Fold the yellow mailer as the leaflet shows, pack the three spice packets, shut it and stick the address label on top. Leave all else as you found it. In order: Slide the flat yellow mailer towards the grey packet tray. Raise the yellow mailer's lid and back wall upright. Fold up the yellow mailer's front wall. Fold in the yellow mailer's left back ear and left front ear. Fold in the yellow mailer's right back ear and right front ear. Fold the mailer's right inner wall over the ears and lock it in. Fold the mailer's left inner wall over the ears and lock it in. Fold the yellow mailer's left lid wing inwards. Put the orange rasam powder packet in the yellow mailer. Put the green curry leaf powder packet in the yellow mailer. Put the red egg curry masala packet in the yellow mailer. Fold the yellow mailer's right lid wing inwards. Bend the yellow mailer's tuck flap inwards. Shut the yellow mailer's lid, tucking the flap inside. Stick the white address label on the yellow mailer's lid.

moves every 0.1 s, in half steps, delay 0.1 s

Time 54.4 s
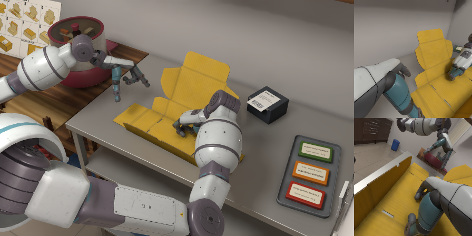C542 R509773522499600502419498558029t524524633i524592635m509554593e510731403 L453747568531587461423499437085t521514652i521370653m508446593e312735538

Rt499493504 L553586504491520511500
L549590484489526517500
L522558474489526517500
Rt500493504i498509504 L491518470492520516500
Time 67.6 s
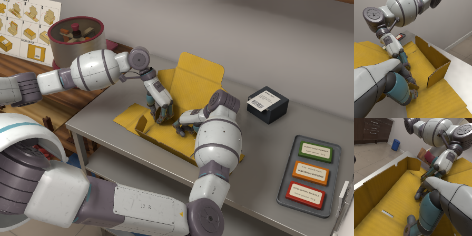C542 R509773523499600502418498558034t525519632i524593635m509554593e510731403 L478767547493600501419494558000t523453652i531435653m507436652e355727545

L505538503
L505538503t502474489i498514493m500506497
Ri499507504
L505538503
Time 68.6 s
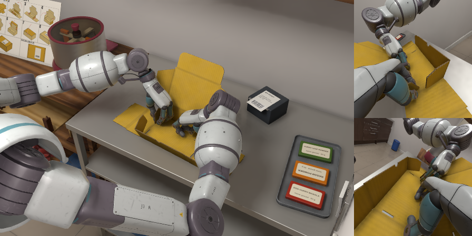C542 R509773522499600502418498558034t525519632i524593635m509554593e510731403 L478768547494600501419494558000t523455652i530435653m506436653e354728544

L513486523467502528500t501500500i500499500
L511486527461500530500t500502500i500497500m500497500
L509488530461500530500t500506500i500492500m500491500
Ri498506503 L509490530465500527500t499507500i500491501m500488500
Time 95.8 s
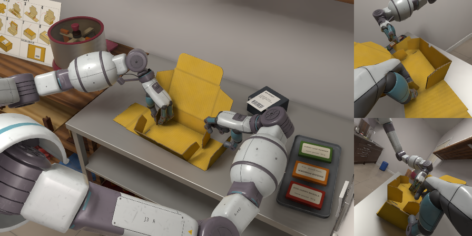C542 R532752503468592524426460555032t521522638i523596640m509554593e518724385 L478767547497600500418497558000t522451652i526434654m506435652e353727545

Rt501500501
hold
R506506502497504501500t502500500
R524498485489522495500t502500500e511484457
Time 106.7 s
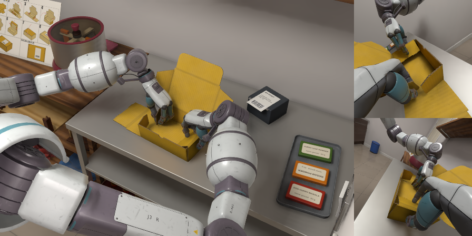C542 R511759510489599513436483575026t521525653i522588655m509554588e522717376 L478767547497600500418497558000t522451653i526434653m506436652e353727545

R507516497502500504500t501507499i501494499
R508514496506502506500t501507499i501494499
R511512495507502507500i501493499
R512512496507500507500t501506500i500493499
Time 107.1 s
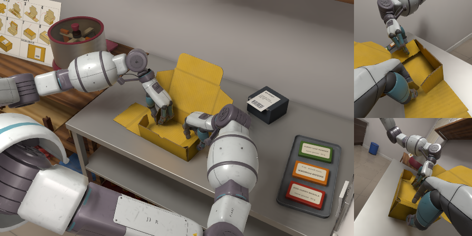C542 R512760509486597517437478575021t521529652i523586654m509554588e521718373 L478768547497600500418497558000t522451653i526434653m506436652e353727545

R512510496506500506500i500492499m500500499
R512512496506500506500t500502500i500495499
R512512496506500506500t501502500i501494499m500500501
R511512498504500505500
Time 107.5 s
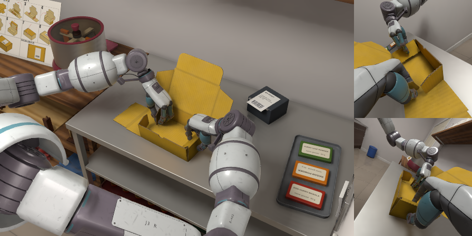C542 R513761508482596521438472573017t522532653i523585654m509554586e520719371 L478767547497600500418497558000t522451653i526434653m506436652e353727545

R511514498t500502500
R510518499
R510522499496502499500
R510526499492502497500
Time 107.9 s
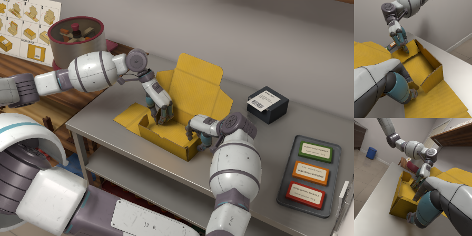C542 R513761507481596523438470572016t522534653i523585654m509555587e519720371 L478767547497600500418497558000t522451652i526434653m506436652e353727545

R510530499490500493500
R509536501488500492500
R509540501486502493500e508492513
R508546503483502493500e507492514
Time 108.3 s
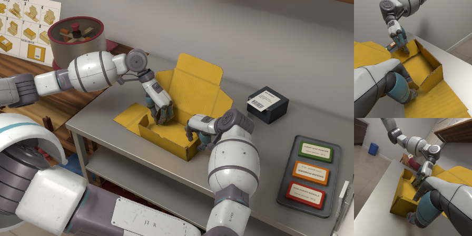C542 R513761507487598518436478574015t522534653i523584654m509556584e520719372 L478767547497600500418497558000t522451652i525434654m506435652e353727545

R509546501486500496500
R508508506499500502500 L508508506499500502500
hold
Rt500501500i501495500
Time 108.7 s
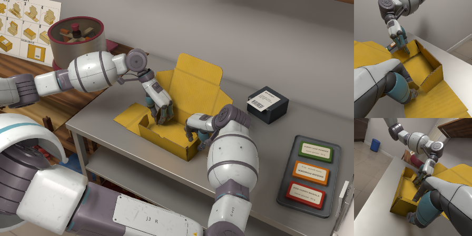C542 R514761508490598515436482575014t522534653i523583654m509554584e522717373 L479767547497600499418498557000t522451652i526433654m506435652e353728545

hold
Rt500502500i500495500
Rt500503500i500494499
R500516500 L498512499
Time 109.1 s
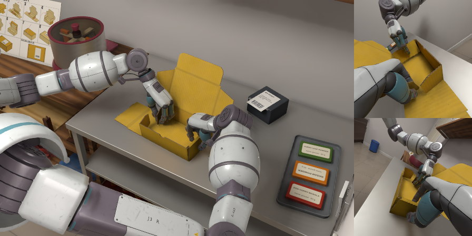C542 R514761508490598515436482575013t522535653i523582655m509554585e522717373 L479767547497600500418498557000t522451652i526433654m506435653e353728545

R501530496493500500500t500504499i501493498 L492526497501502506500
R500544493487500498500t500505499i501492499 L488538497502504508500
R499550494484500495500t500506498i501491498m500500503 L488542497
R499552494482500491500t500506499i501491498
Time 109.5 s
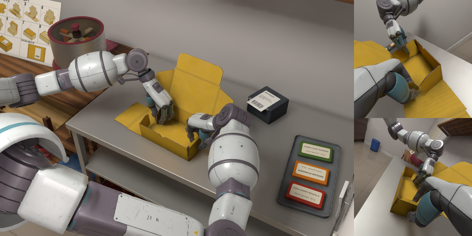C542 R514762508493599511436487576009t522537652i523578654m509555582e522716375 L479767547497600501419497558000t521451652i525433654m506434653e353727545

R498552496479500488500t500507499i501491498m500499505
R498554496477500487500t501508499i502491498m500499505
R496554495479500488500t501509498i501491498
R496552495481500492500t501510497i501490497
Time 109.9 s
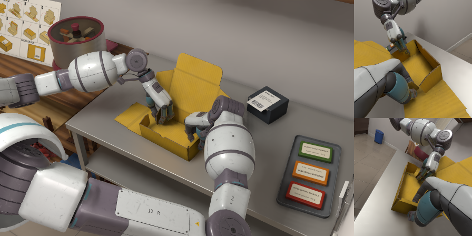C542 R514763508503600499435503576006t521539652i524575654m509556577e524713381 L479767547497600500419498558000t521451652i525433654m506434653e353727545

R499548494486500496500t502511497i502489497m499499508
Rt503512497
R502546494t503513497i502489497 L489542498501502510500
hold
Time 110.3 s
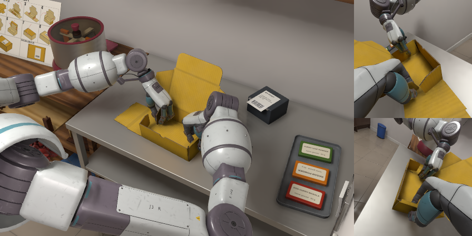C542 R514763508507600494435509576005t520539652i525573653m509555576e524713383 L478767547497600500419498558000t521451652i525433654m506434653e353728545

R503546492497500505500t503515496i501488496m500500508
R507546493506500513500t503516496i502487496
R513548492516500523500
R514548490521502526500t503518495i502487495m500499507
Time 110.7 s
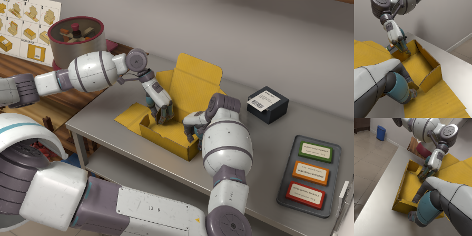C542 R513763508501600501434500576006t520537653i525571653m509556577e523714380 L478767547497600500418498558000t521451652i525433654m506434653e353728545

R517550489521502526500t503520494i502486495e482530455 L493542500
R517554489520502525500t504522493i502487494m500498504
R517556489514502522500t504523493i502487495
R514558493499504512500t504525492i503487494m500497502
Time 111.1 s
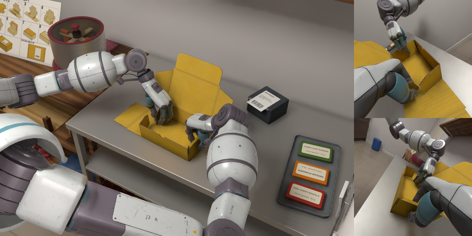C542 R513762508491598515435482574008t520535653i525568652m509559580e522717374 L478767546497600500418498558000t520451652i525433654m506434653e353728544

R512560496487504501500t504526492i503486494
R509560497479502496500t504526492
R508560498474502492500t504527492i502485494m500497501
R508558498475504491500t504527491i502485493
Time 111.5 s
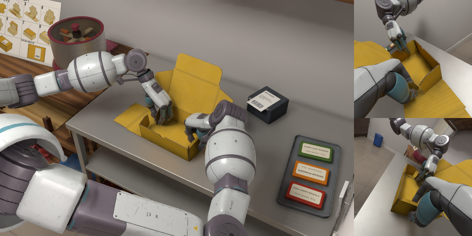C542 R513763508501600504434498575004t520537653i526567652m509557577e524714379 L478767546497600500418498558000t521451652i525433654m506434653e353728544

R508556498477504492500t504527491i502484493m500498502
R507554497478502493500t504528491
R507552497480500494500t505527491i503482493
R509550497488500497500
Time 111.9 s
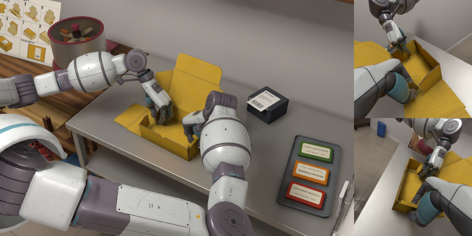C542 R513764508509599492436512576003t519538652i525567651m509556576e525712384 L478767546497600500418498558000t521451652i525433654m506434653e353728545

hold
hold
R513550492511498517500
R515552488525498531500
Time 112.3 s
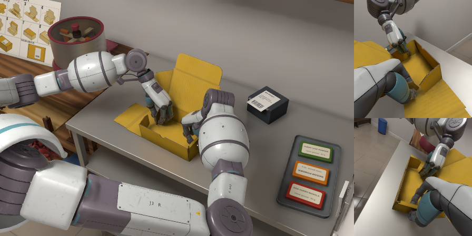C542 R513764508510599490436514575003t520538652i528567652m509556575e525712386 L478767546497600500418498558000t521451652i525433654m506434653e353728545

R518552483530498534500e481534437
R521556483527500532500m500499502
R520560484522502529500t505532489
R520564484515504524500
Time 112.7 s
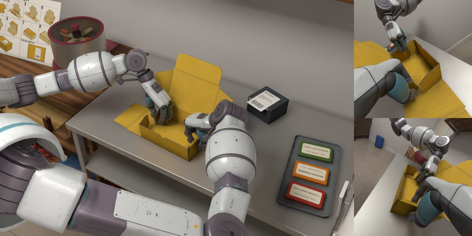C542 R513763508494599512433487573006t520535653i529563651m509558577e523715376 L477767546497600499419498558000t521451652i525433654m506434653e353728544

R516566491503504517500
R511568495489504505500
R506568499479502496500
R502566501474502492500
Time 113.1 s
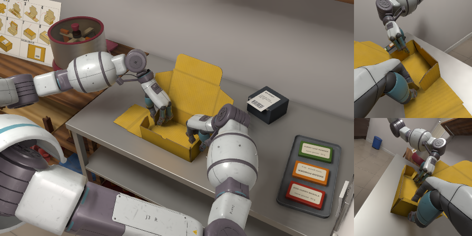C542 R514763508498600509434492575004t519536653i529564651m509556574e523714376 L477767546496600500419497558000t521451652i526434654m506434653e353728544

R502564501472502491500
R502562501475500491500
R502560501477500492500
R503558502480500494500
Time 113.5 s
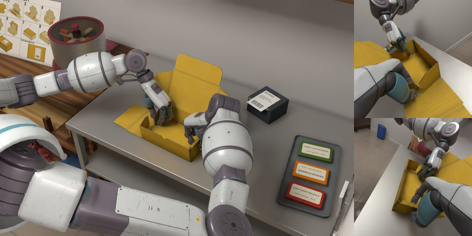C542 R514764508508599493435511575003t517537652i529565651m509556574e525712384 L477767546496600500419497558000t521451652i526434654m506434653e353728545

R504556501488500497500
hold
hold
R512542493506496513500
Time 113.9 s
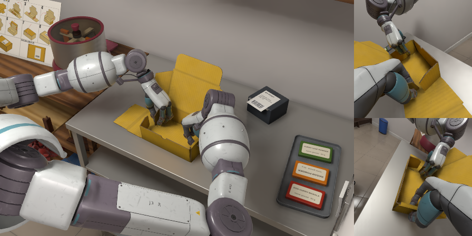C542 R514765508511599489436516575004t517536652i529563650m509557575e525711386 L477767546496600500419497558000t521451652i526434654m506434653e353728545

R517534489516494523500
R520528487523496527500
R522524486528500530500e488522442
R523524487528502533500
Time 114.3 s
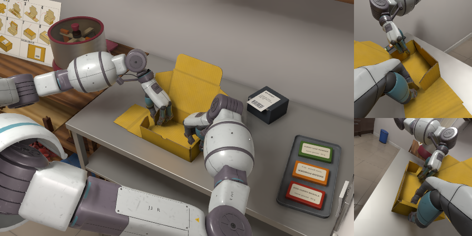C542 R514763508499600503431497573007t518533653i529561650m509559579e524713380 L477767546496600499419497558000t521451652i526434654m506433653e353728545

R524524485527504532500i500489494m500497500
R524528485518504527500m500497500
R522530488512504522500
Rt506533489i501481492m500497500
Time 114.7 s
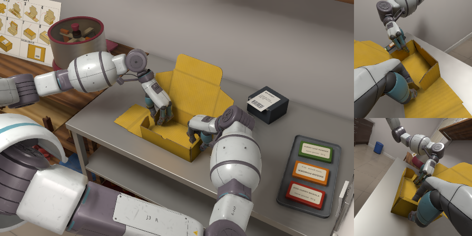C542 R515762507488598516432481571005t518537653i528565651m509560580e523716374 L478767546496600500419497558000t521451652i526434654m506433653e353728545

Rt507533489m500497500
hold
R512534496
hold
